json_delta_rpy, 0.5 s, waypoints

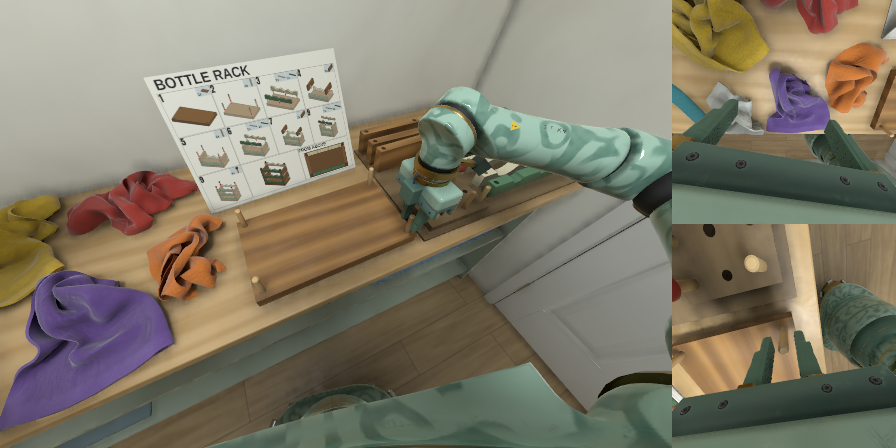R 441 -230 71, 0 1 -100, -98 -21 0, 26. L 449 458 270, 0 0 -100, 0 -100 0, 110. Base. Camera 183 -14 444, 59 -12 -80, -20 -98 0

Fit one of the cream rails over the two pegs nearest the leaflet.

{"right": {"position": {"x": 0.0, "y": 0.1, "z": 46.7}}, "left": {"position": {"x": 0.1, "y": -0.1, "z": 0.0}}}
